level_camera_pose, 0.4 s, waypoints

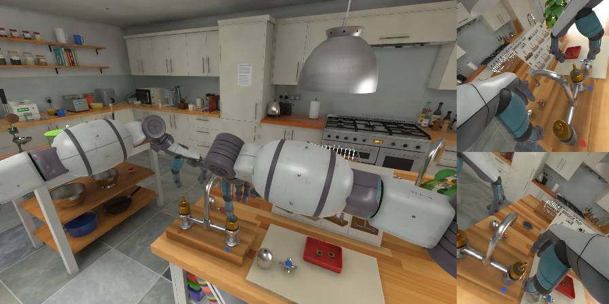R 25 406 549, 0 100 1, 43 -1 90, 66, tips 21 15 153, 30 101 155, 6 101 155. L -147 401 688, 1 100 0, -91 1 -42, 66, tips 21 -15 153, 30 -101 155, 5 -101 154. Base. Head 23 22. Camera 620, 0 38 93, 100 0 0
R506601387500600501543499590066t500500500i500500500m500500500 L463600422501600500409501458066t500500500i500500500m500500500 B500500500 E500500

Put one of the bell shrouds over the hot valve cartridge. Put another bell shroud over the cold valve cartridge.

R524616377500600501520499598066 L477614453500600500407500463065 E499500
